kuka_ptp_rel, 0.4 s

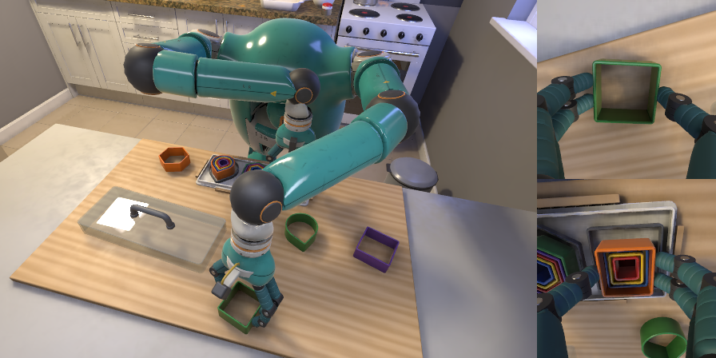R joints 129 30 -78 108 105 -85 16, 342 81 920, -2 0 -100, 1 100 0, 51, tips 0 -34 145, 12 34 146, -12 34 147. L joints 124 35 -91 53 -77 76 -65, 682 54 906, 17 -6 -98, -32 -95 0, 60, tips 0 38 145, 12 -39 146, -12 -39 146. Torso joints 387. Base. Camera 906 135 1424, -72 -14 -68, -23 97 4

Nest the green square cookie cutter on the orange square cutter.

R: PTP_REL {A1 -0.81, A2 -0.30, A3 -0.71, A4 0.20, A5 -1.07, A6 0.65, A7 0.18}
R: GRIP(53.3)
R: SET_thumb({thumb_x 0.0, thumb_y -5.2, thumb_z 0.6})
R: SET_index({index_x 0.0, index_y 4.1, index_z -0.1})
R: SET_middle({middle_x 0.0, middle_y 3.6, middle_z -0.4})
L: PTP_REL {A1 -0.21, A2 -0.24, A3 -0.03, A4 -0.29, A5 -0.07, A6 -0.17, A7 -0.10}
L: GRIP(43.6)
L: SET_thumb({thumb_x 0.0, thumb_y 1.6, thumb_z 1.2})
L: SET_index({index_x 0.0, index_y -2.7, index_z 0.9})
L: SET_middle({middle_x 0.0, middle_y -0.6, middle_z 1.4})
